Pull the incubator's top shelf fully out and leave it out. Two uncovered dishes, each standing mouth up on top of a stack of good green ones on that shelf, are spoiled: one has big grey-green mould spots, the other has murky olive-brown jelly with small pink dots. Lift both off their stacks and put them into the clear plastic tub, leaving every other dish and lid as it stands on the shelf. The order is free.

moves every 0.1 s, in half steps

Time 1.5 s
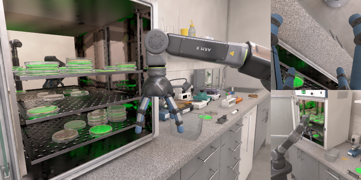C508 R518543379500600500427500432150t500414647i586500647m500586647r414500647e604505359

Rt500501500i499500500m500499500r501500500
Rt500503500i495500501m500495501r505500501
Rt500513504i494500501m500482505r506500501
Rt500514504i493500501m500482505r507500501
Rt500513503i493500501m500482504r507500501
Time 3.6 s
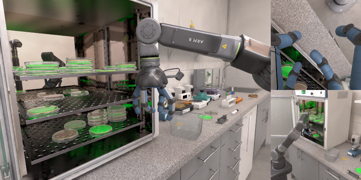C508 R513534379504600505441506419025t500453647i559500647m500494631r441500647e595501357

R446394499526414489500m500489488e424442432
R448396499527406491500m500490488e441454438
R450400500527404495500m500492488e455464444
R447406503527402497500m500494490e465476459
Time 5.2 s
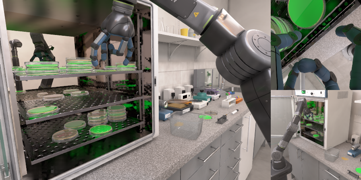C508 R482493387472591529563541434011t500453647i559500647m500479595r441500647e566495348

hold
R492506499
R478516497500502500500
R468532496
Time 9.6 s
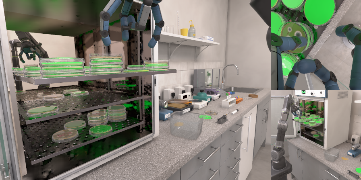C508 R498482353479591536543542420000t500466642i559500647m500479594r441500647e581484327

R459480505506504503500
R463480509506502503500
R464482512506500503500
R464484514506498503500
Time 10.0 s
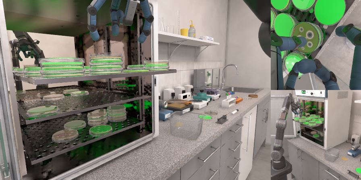C508 R492479354479590539541544420000t500466642i559500647m500479594r441500647e573484323

R462488511
R464492512504498501500
R471496508
hold
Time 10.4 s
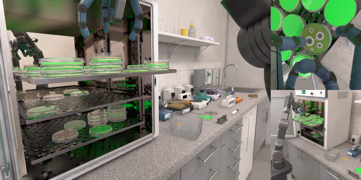C508 R486477356478589541541546422000t500466642i559500647m500479594r441500647e565486326

hold
hold
hold
R495514505
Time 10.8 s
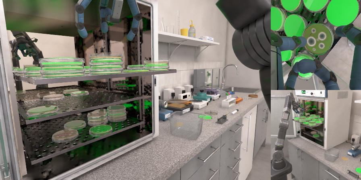C508 R485477356478588541541547422000t500466642i559500647m500479594r441500647e563486326

R492528513
R490542519
R489546521
R490544519
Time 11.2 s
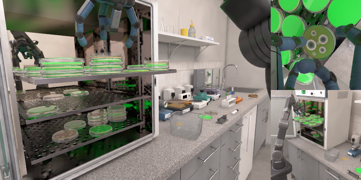C508 R484482359478588541542547422000t500466642i559500647m500479594r441500647e567486327

R490540519
R492530513e517496492
R495522509
hold
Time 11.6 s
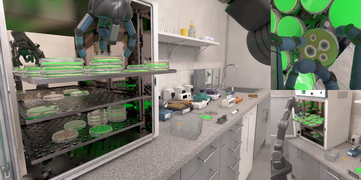C508 R482488361478588541542547422000t500466642i559500647m500479594r441500647e571485326

hold
hold
hold
Ri494500500r506500500
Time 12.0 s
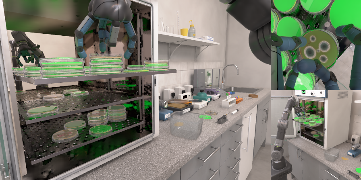C508 R482489362478588541542547422000t500466642i559500647m500479594r441500647e571485326

hold
Ri494500500r506500500
Ri494500500r506500500
Ri494500500r506500500
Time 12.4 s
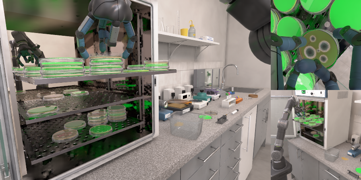C508 R482489362478588541542547422000t500466642i552500647m500479594r448500647e571485326

Ri495500500r505500500
Ri494500500r506500500
hold
hold
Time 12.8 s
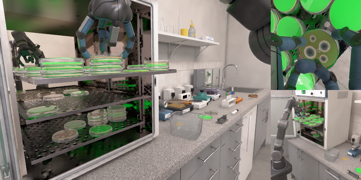C508 R482489362478588541542547422000t500466642i550500647m500479594r450500647e571485326

R508486501i495500499r505500499
R520470501498502500500
R544464500494504499500
R566466500490508499500
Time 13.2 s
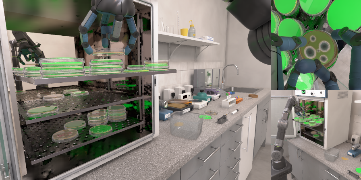C508 R485485362478589540541546421000t500466642i550500647m500479594r450500647e571485326

R578476502490508499500e544492484
R578486504490510499500e552496503
R576496506490508499500e558502522
R576500506490508499500
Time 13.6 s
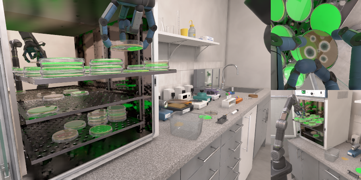C508 R498482362480591536537541417000t500466642i550500647m500479594r450500647e579484325

R580504508488508498500
R599514515486512500500
R622528524482516502500
R641546534480518501500
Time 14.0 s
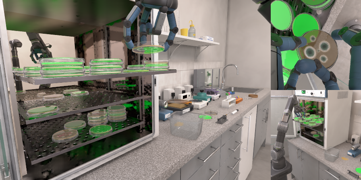C508 R513484365482594530531534412000t500466642i550500647m500479594r450500647e591487333

R642560540480518501500e627550551
R633574549482518502500e624550524
R622582556484518500500e617538483
R609592562488516500500e606532461
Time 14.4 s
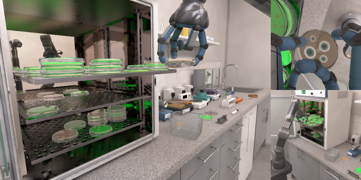C508 R536496373484596522521525406000t500466642i550500647m500479594r450500647e613495338

R602598572490516501500e593536466
R591606580494514501500
R583608589498514500500
R570610596502512498500
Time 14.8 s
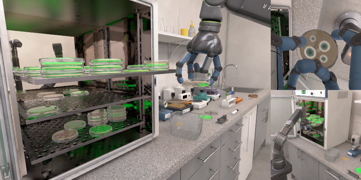C508 R552513386485597519513521403000t500466642i550500647m500479594r450500647e628502335

R561610603506510499500
R552608610510508497500
R544604615512506498500
R535598621515504496500
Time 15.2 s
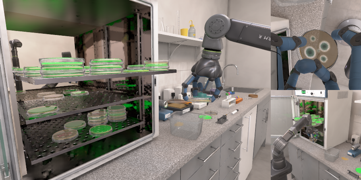C508 R560529401487597523508524403000t500466642i550500647m500479594r450500647e635509338

R528592629519502494500
R521584636521502493500
R514574643523500493500
R508560644523498493500
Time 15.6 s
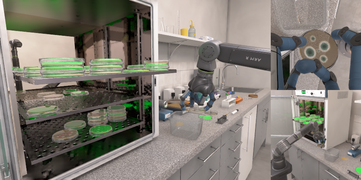C508 R565544423491594532508533406000t500466642i550500647m500479594r450500647e634513345

R504548642521498495500
R500532629519498494500
R498522613517498496500
R495514586512498498500
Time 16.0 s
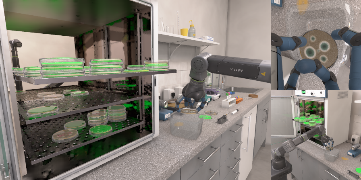C508 R566553446493591542510542410000t500466642i550500647m500479594r450500647e629517354

R496512562510498499500
R495510536506500499500
hold
hold
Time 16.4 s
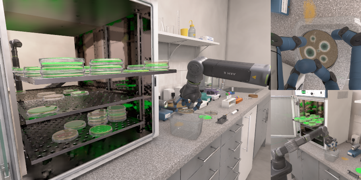C508 R565555457494588546511547412000t500466642i550500647m500479594r450500647e626518358

R500498500
hold
hold
hold
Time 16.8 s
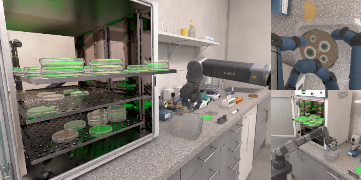C508 R565555457494588547511547412000t500466642i550500647m500479594r450500647e626518358

R498514500
R498528500500500502500
R498552500498500502500
R500564502498500504500
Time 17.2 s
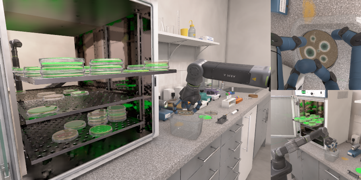C508 R565559457493588546511547412000t500466642i550500647m500479594r450500647e627519359

R499576504493502505500
R501580508491502507500
R499576510491502507500
R499572510491502505500e505538521
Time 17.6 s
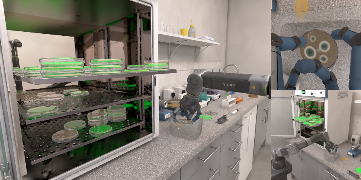C508 R565572458491590543509543410000t500466642i550500647m500479594r450500647e628524361

R499560506492502501500
R499554504492502497500
R502540500491502493500
R504530499491502491500
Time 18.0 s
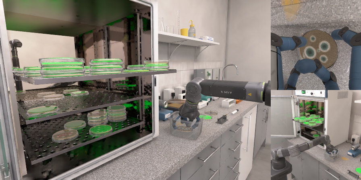C508 R565581458492592538508539408000t500466642i550500647m500479594r450500647e628528364

R502518498491502491500
R502512498
R502506500497502496500
R500502498498500498500
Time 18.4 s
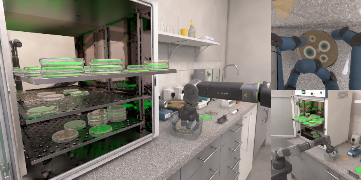C508 R565584458496594535509535407000t500466642i550500647m500479594r450500647e626528366

R500500500
hold
hold
Ri506500500r494500500
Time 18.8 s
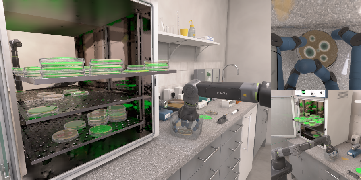C508 R565584458497594534509535407000t500466642i550500647m500479594r450500647e625528366

hold
Ri506500500r494500500
Rr498500500
Rr501500500
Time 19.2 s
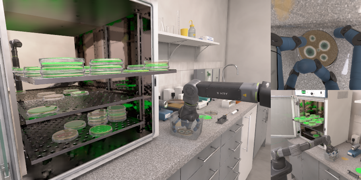C508 R565584458497594534509535407000t500466642i555500647m500479594r444500647e625528366

Ri501500500
Ri499500500
hold
Ri498500500
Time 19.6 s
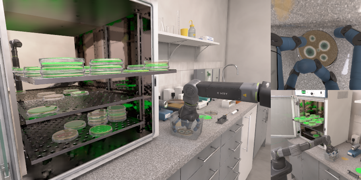C508 R565584458497594534509535407000t500466642i555500647m500479594r446500647e625528366

Ri499500500
hold
hold
R498488502505500507500
